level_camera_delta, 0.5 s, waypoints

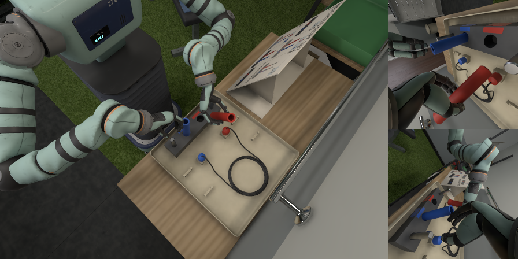R -75 582 217, 25 95 -21, 81 -8 57, 25, tips 13 20 105, 20 58 105, 5 59 105. L 86 584 271, 77 51 -39, 56 -23 80, 23, tips 13 -22 104, 20 -58 105, 6 -57 105. Base. Camera 1469, -1 93 36, 100 1 0

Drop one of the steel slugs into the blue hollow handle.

R492529491527503521499t500500500i500500500m500500500 L454504526464513480485t500493498i499504499m500504500 B500500500
